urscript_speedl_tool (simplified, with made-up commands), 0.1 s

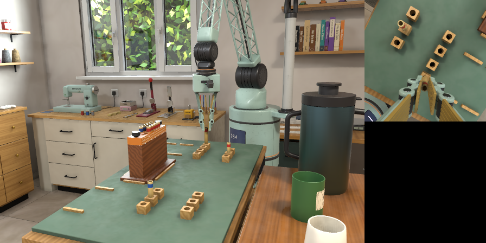R 104 326 1452, 0 100 3, -100 0 -3, 14. Base. Camera 453, -1 20 98, 100 3 0

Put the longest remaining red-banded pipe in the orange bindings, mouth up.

speedl(in_tool([0.090, 0.075, -0.195, 0.00, 0.00, 0.00]), a=5)
rq_move(244)
set_base([0.000, 0.000, 0.00])
